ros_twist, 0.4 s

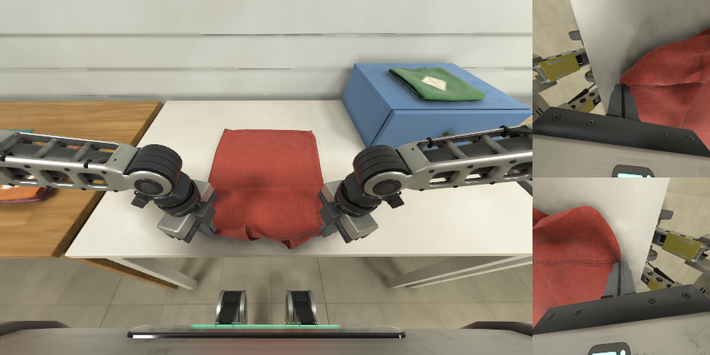R 280 -142 805, -5 13 -99, -95 -31 0, 2. L 279 136 806, -5 -14 -99, 95 -31 0, 2. Base. Head 0 52. Camera 116 0 1214, 62 0 -78, 0 -100 0

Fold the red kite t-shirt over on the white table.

right_twist: {linear: {x: -0.006, y: 0.000, z: -0.003}, angular: {x: 0.00, y: 0.00, z: 0.00}}
right_gripper: {position: 0.000}
left_twist: {linear: {x: -0.006, y: 0.000, z: -0.003}, angular: {x: 0.00, y: 0.00, z: 0.00}}
left_gripper: {position: 0.000}
cmd_vel: {linear: {x: 0.000, y: 0.000}, angular: {z: 0.000}}
head: {pan: 0.00, tilt: 0.00}
